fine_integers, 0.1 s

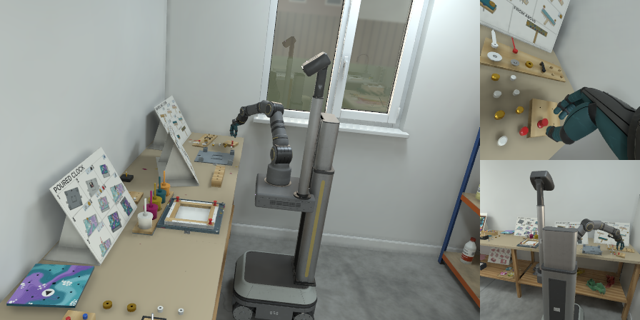R 348 -496 901, 0 1 -100, 53 -85 0, 23, tips 12 21 104, 18 57 105, 3 58 105. Base. Camera 227 1973 1625, 2 -94 -34, -99 -6 9
34843,-49600,90057,-30178,-8560,-78,2343,1242,2120,10420,1823,5693,10519,316,5753,10536,0,0,0

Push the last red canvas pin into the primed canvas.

34815,-50656,88834,-30299,-8292,-93,2356,1243,2061,10415,1819,5653,10510,319,5747,10539,8,-17,0
